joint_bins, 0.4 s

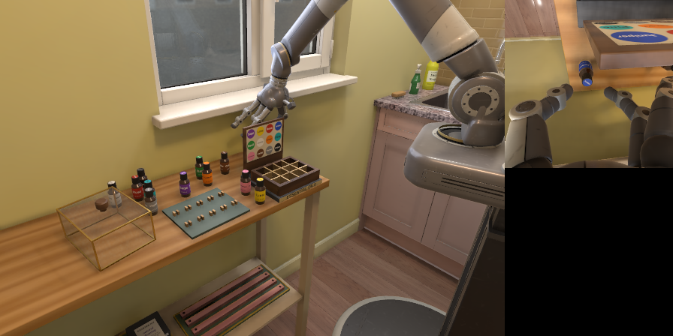R joints -6 36 -16 101 13 38 -102, 682 -59 116, 24 2 -97, 35 93 10, 53, tips 0 -39 176, 30 119 162, 0 37 178, -30 125 157. Torso joints 817. Base. Camera 64 930 543, 51 -73 -45, -83 -56 -1

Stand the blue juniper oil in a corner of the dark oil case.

130 132 130 126 129 125 129 89 128 128 128 128 128 128 128 128 128 128 128 128 129 128 128 128
